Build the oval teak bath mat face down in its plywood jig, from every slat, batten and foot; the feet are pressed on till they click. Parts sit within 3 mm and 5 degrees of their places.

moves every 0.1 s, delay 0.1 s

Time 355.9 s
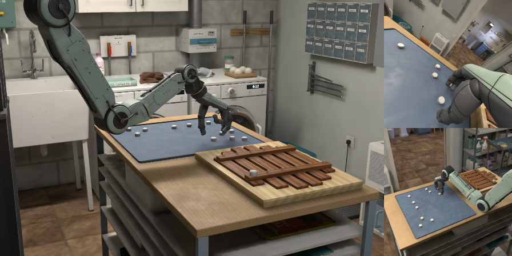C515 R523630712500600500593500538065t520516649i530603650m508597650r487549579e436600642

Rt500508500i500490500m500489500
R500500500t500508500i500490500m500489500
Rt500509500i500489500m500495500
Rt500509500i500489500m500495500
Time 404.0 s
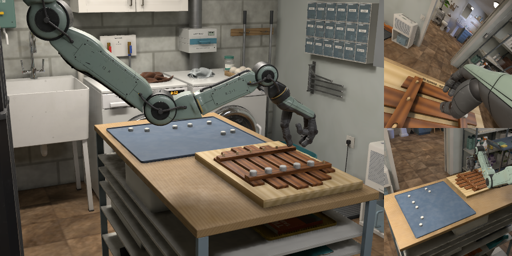C515 R587619638500600500599500514025t519534649i531578650m509578650r487548580e477586618

R473500546500504500500
R474500546500503501500
R475500545500503501500
R475501545500504501500
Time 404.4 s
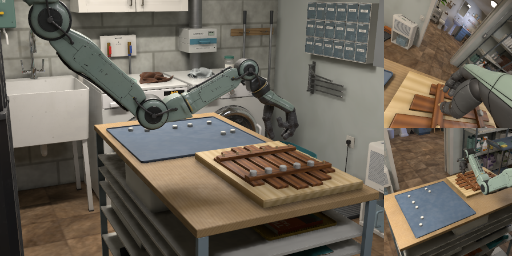C515 R575618659501600500600499508026t519534649i531578650m509578650r487548580e469592628

R475500545500504500500
R474500545500504500500
R474500545500504501500
R475501545500504501500
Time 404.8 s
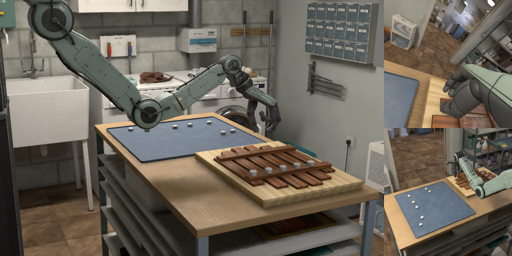C515 R564618679501600500600499502026t519534649i531578650m509578650r487548580e463594638

R475500545500503500500
R475500545500503500500
R475500545500504500500
R474500545500504501500
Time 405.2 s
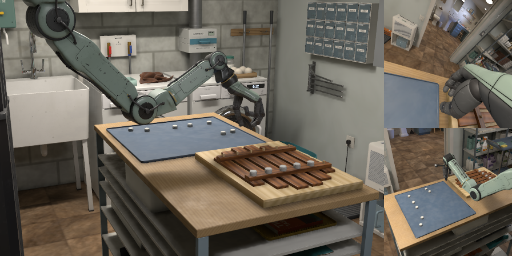C515 R553618700501600500600499496026t519534649i531578650m509578650r487548580e458593649

R474500545500504501500
R475501544500504500500
R475504544501503500500
R476508543501503500500
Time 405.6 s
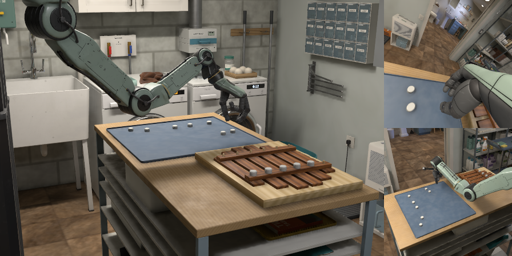C515 R541619720500600500599500489026t519534649i531578650m509578650r487548580e453590660

R480516535500503500500
R485524525
R493522513
R498516503
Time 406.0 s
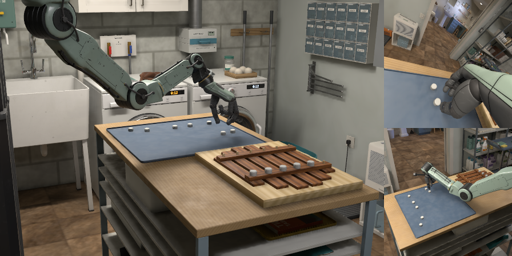C515 R534627734500600499599500486026t519534649i531578650m509578650r487548580e449586669

R500508499
hold
hold
R501505500
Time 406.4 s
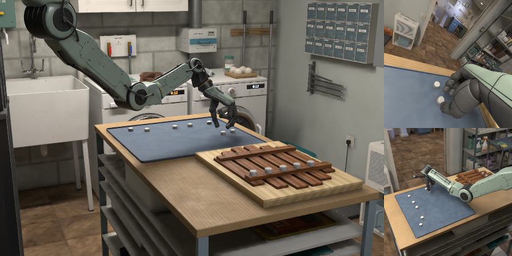C515 R534630734500600500599500486026t519534649i531578650m509578650r487548580e449587669

R501511500
R501512499
R500511499
R500510500
